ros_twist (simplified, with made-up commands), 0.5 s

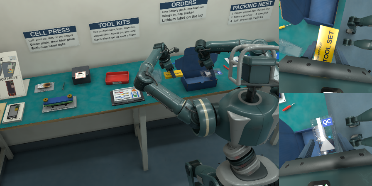R 467 -18 151, -1 -41 -91, -100 0 0, 72. L 509 213 149, 1 -40 -92, -100 0 -1, 54. Base. Camera -745 609 1119, 75 -11 -65, -18 -98 -5

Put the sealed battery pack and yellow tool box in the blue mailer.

right_twist: {linear: {x: 0.097, y: 0.017, z: -0.066}, angular: {x: 0.00, y: 0.00, z: 0.00}}
right_gripper: {position: 0.069}
left_twist: {linear: {x: -0.003, y: 0.016, z: -0.061}, angular: {x: 0.00, y: 0.00, z: 0.00}}
left_gripper: {position: 0.051}
cmd_vel: {linear: {x: 0.000, y: 0.000}, angular: {z: 0.000}}
